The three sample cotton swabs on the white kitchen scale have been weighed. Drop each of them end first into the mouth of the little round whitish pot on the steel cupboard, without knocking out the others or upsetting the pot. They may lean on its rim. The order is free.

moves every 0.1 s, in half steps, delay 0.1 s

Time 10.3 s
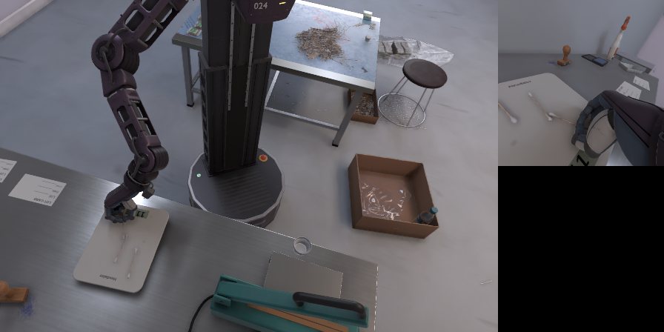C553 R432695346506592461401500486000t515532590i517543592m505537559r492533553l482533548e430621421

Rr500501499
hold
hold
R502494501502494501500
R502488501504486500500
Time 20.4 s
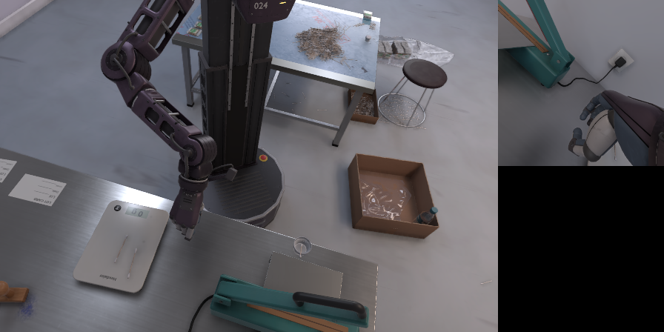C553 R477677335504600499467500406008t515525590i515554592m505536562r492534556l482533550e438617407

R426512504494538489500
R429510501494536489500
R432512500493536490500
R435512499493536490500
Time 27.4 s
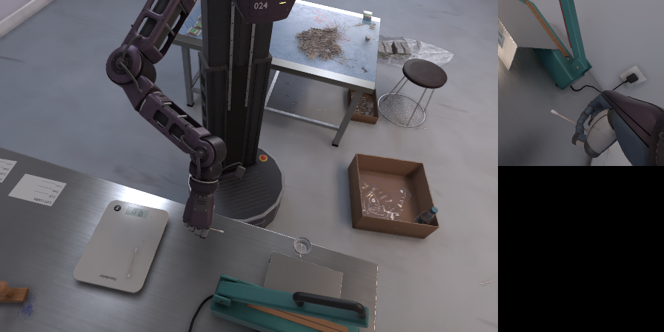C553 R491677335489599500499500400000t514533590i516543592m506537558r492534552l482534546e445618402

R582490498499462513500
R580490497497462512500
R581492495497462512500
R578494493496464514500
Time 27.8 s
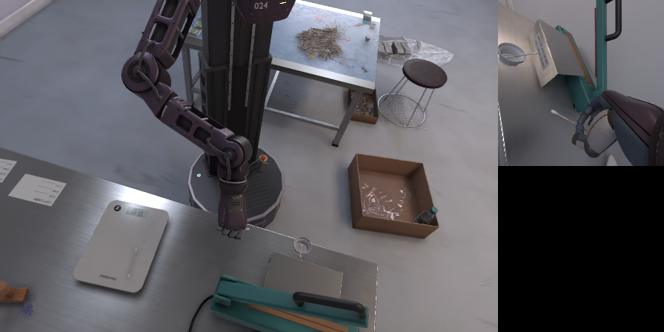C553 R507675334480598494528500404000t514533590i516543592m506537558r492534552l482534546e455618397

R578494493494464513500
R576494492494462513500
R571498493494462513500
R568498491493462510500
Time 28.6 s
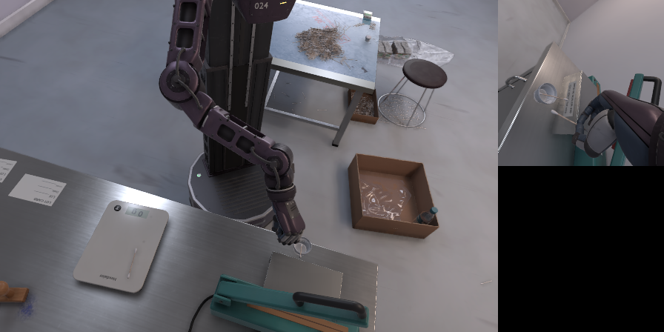C553 R534675328473592472572500430000t514533590i516543592m506537558r492534552l482534546e473617392

R544506491490462508500
R537506490489462506500
R530508492489466506500
R519508491492476503500
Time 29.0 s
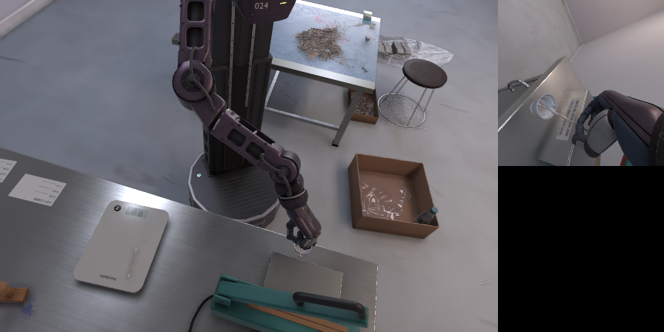C553 R544677325478588457589500455000t514533590i516543592m506537558r492534552l482534546e481615390

R513508495495488502500
R507506499497496501500
hold
hold
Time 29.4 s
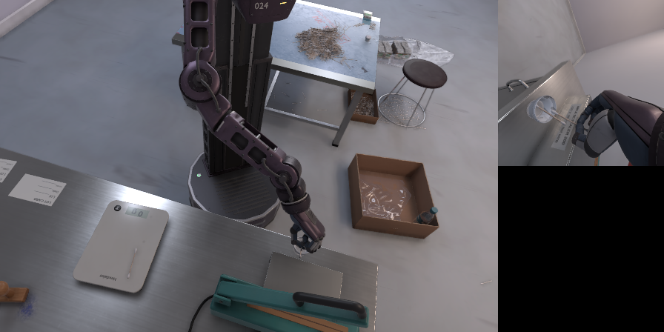C553 R546678324480586454592500460000t514533590i516543592m506537558r492534552l482534546e483615390

R501498503
R501500503
R502508505
R505520509
R506532511500498500500
R506540511
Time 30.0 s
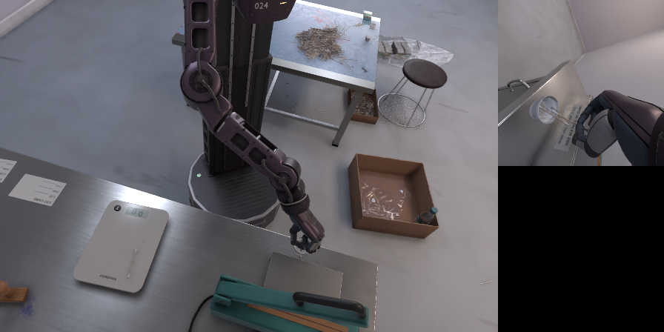C553 R546681324480587454592500460000t514533590i516543592m506537558r492534552l482534546e485617391

R503534508
R502522505
R501508503
hold
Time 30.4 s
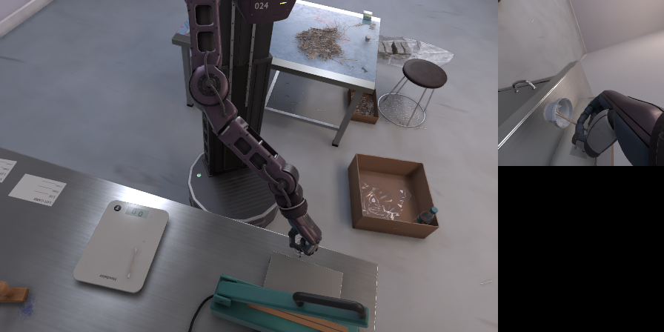C553 R547688325480587454592500461000t514533590i516543592m506537558r492534552l482534546e488620393

hold
Rt500502499r500500499
Rt500501500i500499500r500500499
Rt500499500i500501500r500500501
Rt500496500i500503500r500500501
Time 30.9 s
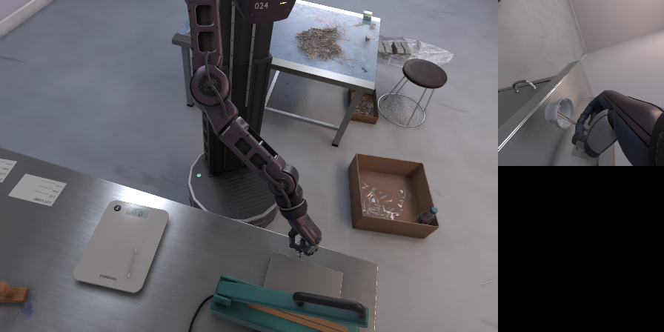C553 R547688325480587454592500461000t514533591i516543592m506536558r492534551l482534546e488620393

Rt500494500i499506500
Rt500493500i499510500m500500502r500500502l500500501
Rm500499503
Rl500500501
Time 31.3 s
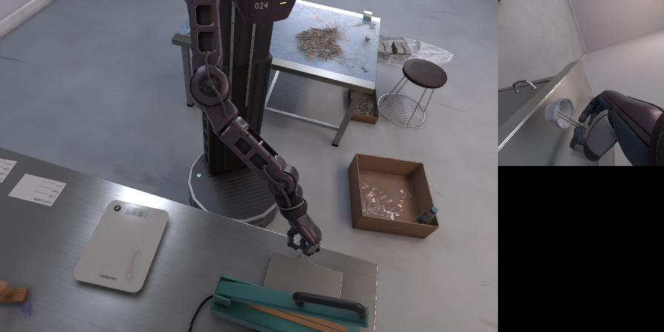C553 R547688325480587454592500461006t514526590i515552592m506536559r492534553l482534547e488620393

Rm500500503r500500502l500500501
Rl501499503
R501498503501502498500
R501490503503508497500l500500501
R498480504505516498500
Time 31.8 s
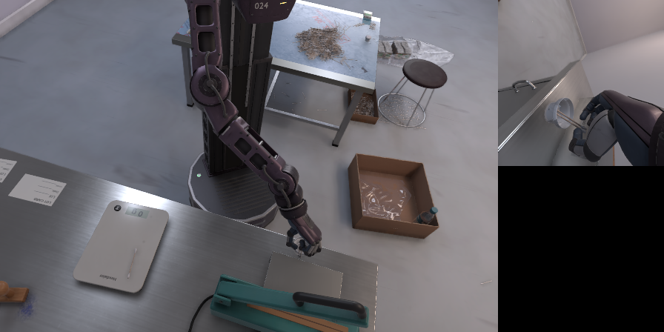C553 R547688325481587454592500460008t514525591i515554592m506536562r492534555l482533550e488620393

R491470505508526497500
R484466506511534494500
R476466505510538492500
R471470507510538492500
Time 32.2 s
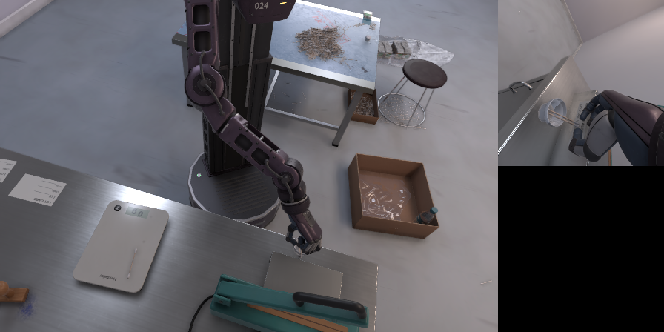C553 R544681326475591465581500442008t514525591i515554592m506536562r492534555l482533549e484619392

R464474508510538492500e469494497
R456478509509538491500
R450480508509538491500
R446484508509536491500
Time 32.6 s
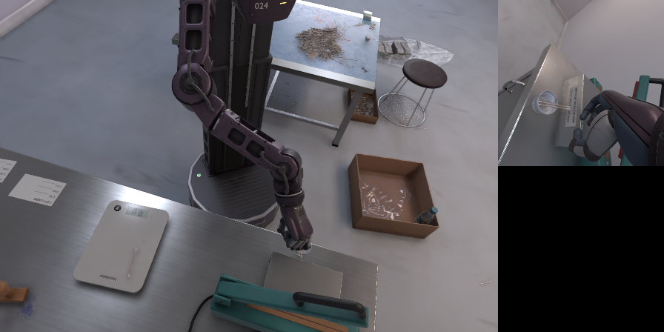C553 R535677328474594479562500421008t514525591i515554592m506536562r492534555l482533549e477619392

R444488508507536490500
R439492508505538489500
R435492508506538487500
R431496506506536487500
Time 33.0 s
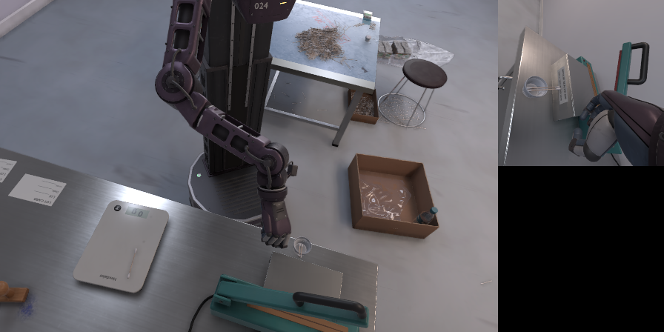C553 R524674329477597489541500409008t514525591i515554592m506536562r492534555l482533549e470619394

R430498506503536488500
R428498505501538487500e452496514
R426500504501538487500
R426502504501536487500
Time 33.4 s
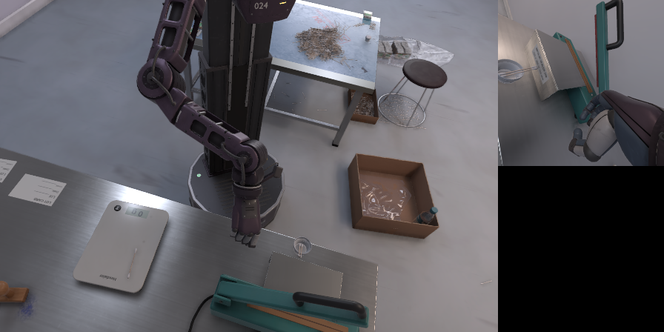C553 R507674330486599498511500401008t514525591i515554592m506536562r492534555l482533549e457619398

R426506504501536487500
R427506502499536487500
R426506499499538488500
R427508498497538488500
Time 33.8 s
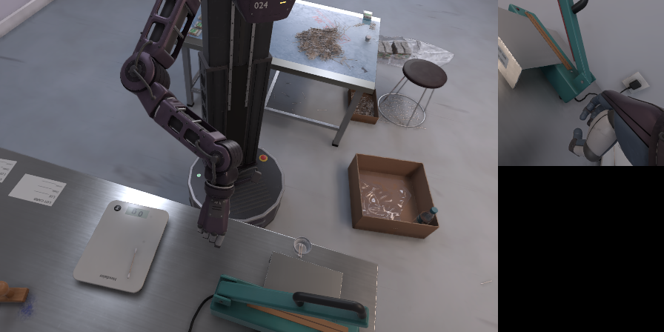C553 R492675331496600501484500401008t514525591i515554592m506536562r492534555l482533549e448619402

R429510497497538488500
R429510497494538489500
R434510496494536489500
R436510495494536489500e479496512
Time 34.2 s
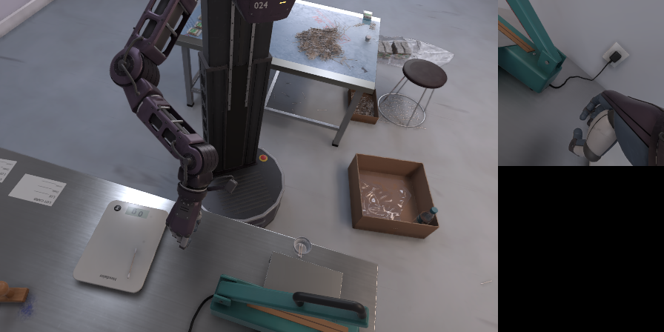C553 R476678330505600498457500410008t514525591i515554592m506536562r492534555l482533549e443620406

R439512494492536490500e485498509
R442514493492538490500e490502508
R444514492492538490500
R449512492491536491500
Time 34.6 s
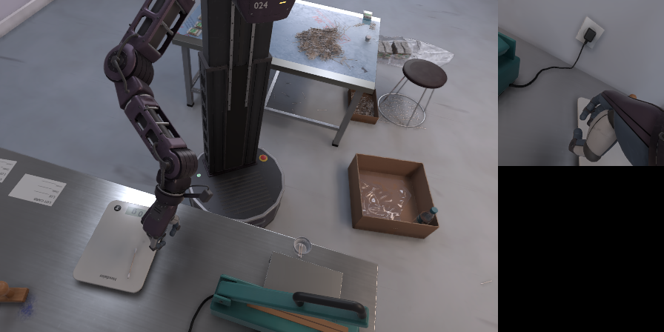C553 R463681328512599490434501425008t514525591i515554592m506536562r492534555l482533549e440620408

R453514492490536493500
R458514492490536493500
R462514492488538492500
R466516493487538494500
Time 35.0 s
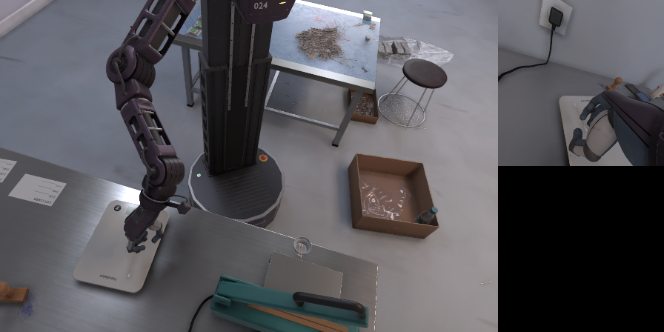C553 R453684325514597479416501446008t514525591i515554592m506536562r492534555l482533549e442622408

R470518493487538494500
R476518494489536495500
R482516496488536497500
R486516496487534499500
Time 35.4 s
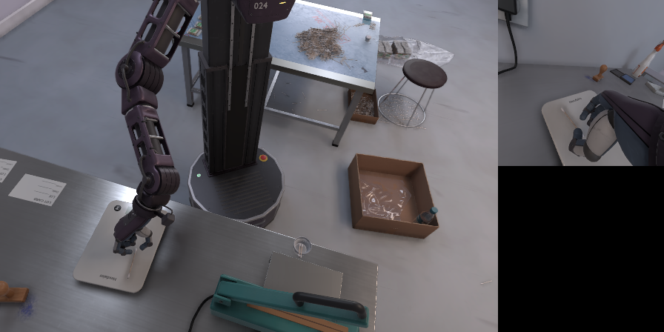C553 R446688323511594468404501471008t514525591i515554592m506536562r492534555l482533549e448625407

R492516499491524500500
R497514501496512500500
hold
hold
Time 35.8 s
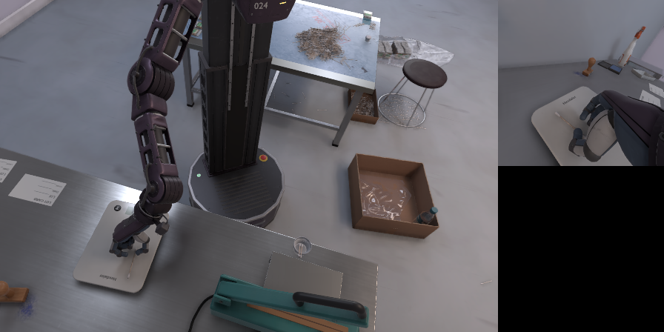C553 R444691323506592461401500485008t514525591i515554592m506536562r492534555l482533549e453627406

R501498503
hold
R502500501
R502506501
R502512501
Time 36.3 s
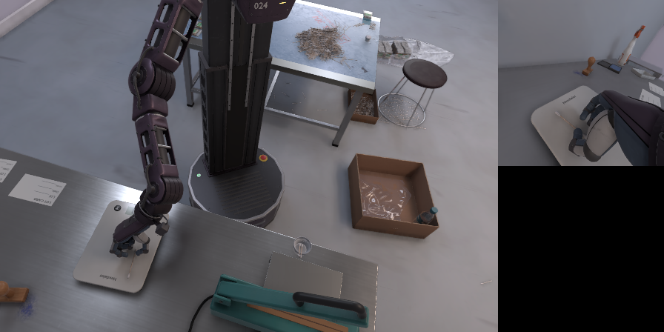C553 R444692323506592461401500485008t514525591i515554592m506536562r492534555l482533549e453627405

R502514501
R502512501
R502508501
R501502503497502501500
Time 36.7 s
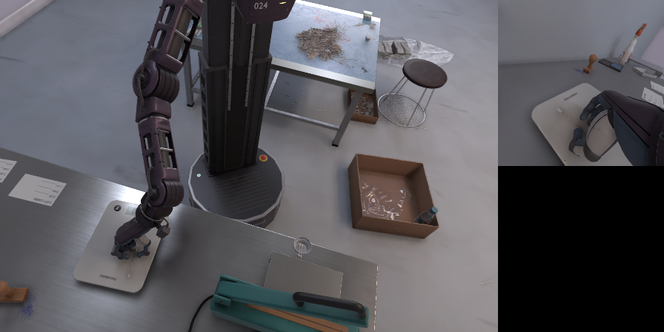C553 R445695322506592462401500485008t514525591i515554592m506536562r492534555l482533549e456627405

R501500503
R501500503500500500500
hold
hold
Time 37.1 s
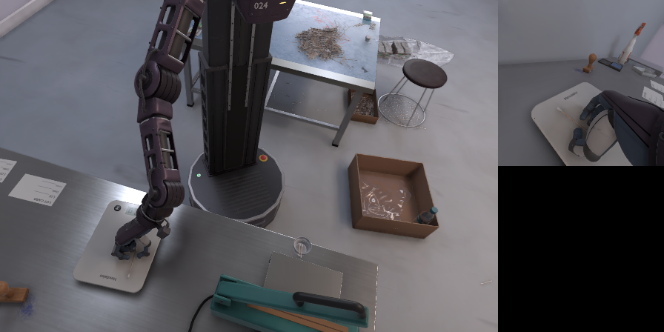C553 R445695322506592461401500486008t515525590i515554592m506536562r492534555l482533549e456628404

R501498503t500505500i500495500
R501496503
Ri500495500
Ri501495500
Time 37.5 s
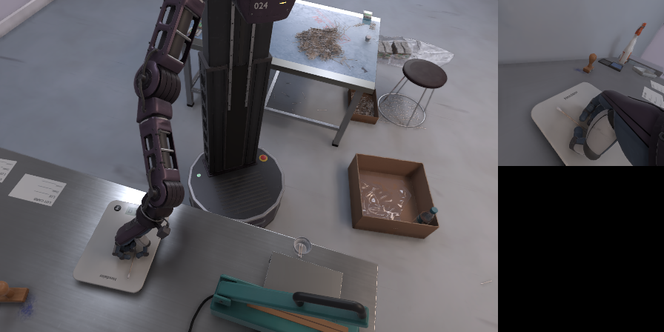C553 R444695322506592461401500486002t515529590i515550592m506536562r492534555l482533549e456628405

Rt500502500i501495500
Rt500502500i501495499
Rt500503500i500496499
Rt500504500
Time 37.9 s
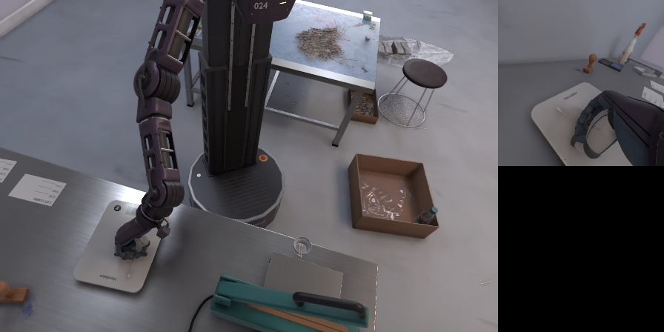C553 R445695322506592461401500486000t515531591i516544592m506536562r492534555l482533549e456628405

Rt500504500
Rt500500499i500499500
Rt500502498i500497498m500500499r500500499
Rm500500498r500500498l501500498
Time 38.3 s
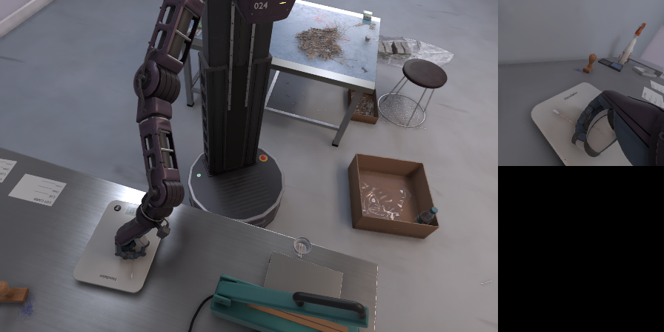C553 R445695322506592461401500486000t515533591i516543592m506536562r492534555l482533549e456628405

Rm500500497
Rr500500498
Rm500500498r500500498l500500498
R502494501502494501500m500500498
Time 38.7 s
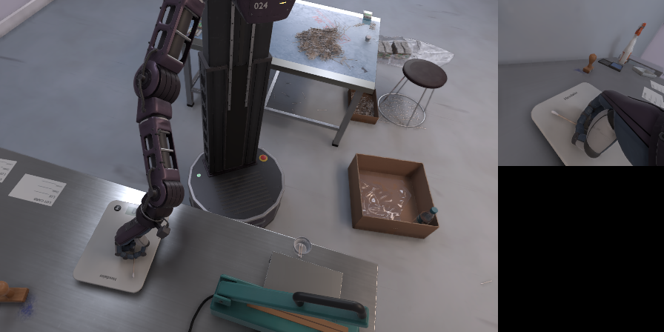C553 R444695322506592461401500486000t515533590i516543592m506536560r492534553l483533548e456628405

R504488502504488502500
R505482504508478501500
R508480506510470502500
R513478506512466503500
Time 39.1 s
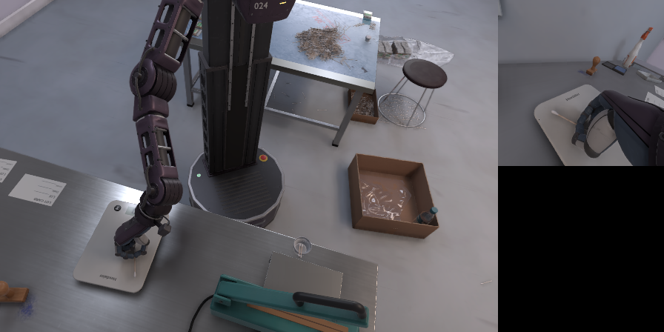C553 R445693323508593465403500477000t515533590i516543592m506536558r492534552l482533546e452627406

R518478508513466506500e464480506
R525478509513464506500
R529478509511464505500
R533480508510464507500
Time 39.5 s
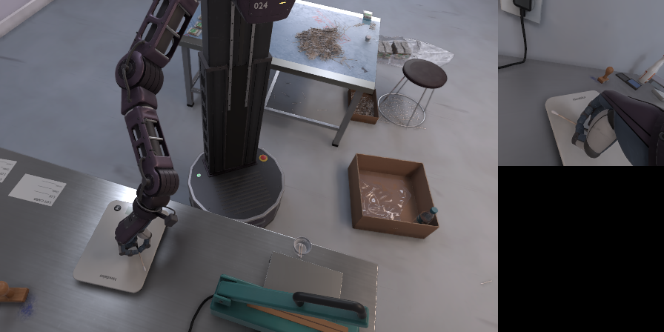C553 R449688324513596477413500450000t515533590i516543592m506536558r492534552l482533546e444623408

R537480510509464509500
R543482511509464509500
R546482510509464509500
R551484510509464509500
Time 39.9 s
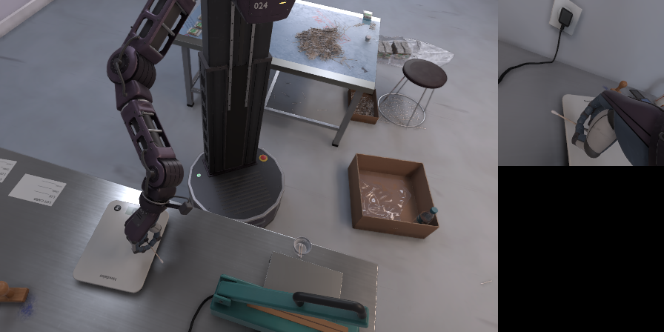C553 R458684326512599488430499429000t515533590i516543592m506536558r492534552l482533546e441621408

R553484509508464510500
R559484511508466510500
R561484510507466510500
R564486509506464511500
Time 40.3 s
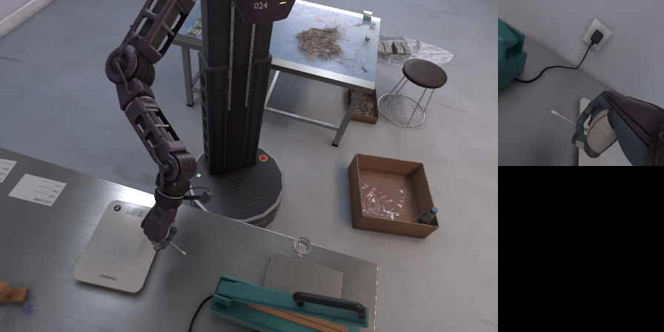C553 R469681328506600496451500413000t515533590i516543592m506536558r492534552l482533546e442620406

R565488507506464511500
R567488508504464511500
R569488507503464512500e521494483
R572488506503466512500
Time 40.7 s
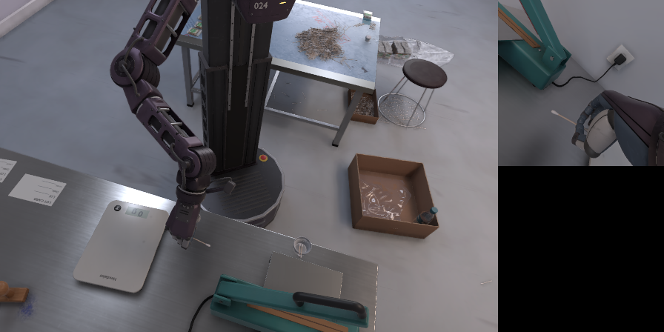C553 R483679330498600500476500403000t515533590i516543592m506536558r492534552l482533546e446620403

R572490506501466512500
R573490504501464512500
R573490504501464513500
R573490502499464513500
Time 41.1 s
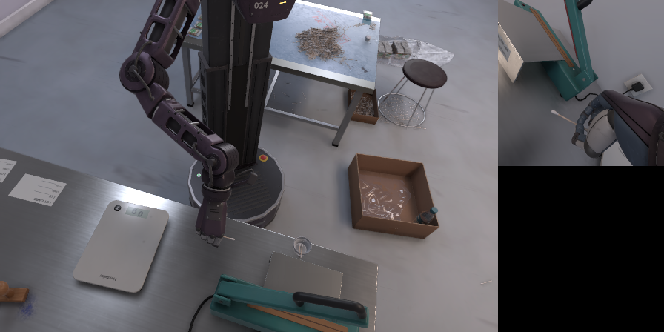C553 R498677330489599500502500400000t515533590i516543592m506536558r492534552l482533546e454620399

R574492501497464512500
R572494500497464512500
R571492499497464512500
R569494498494466513500
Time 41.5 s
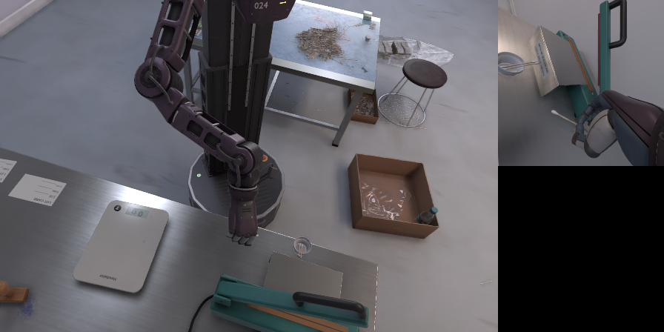C553 R513675330480598494529500404000t515533590i516543592m506536558r492534552l482533546e463620396

R569496498494466513500e540490483
R567496497495464511500
R563496496493464510500
R559498496491464509500
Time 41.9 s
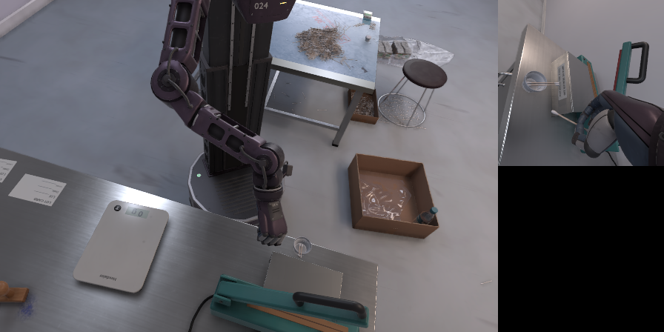C553 R527675328474595484553500415000t515533590i516543592m506536558r492534552l482533546e472618392

R557500495491464509500
R553500493491464509500
R549502494490464508500
R545504494490464508500
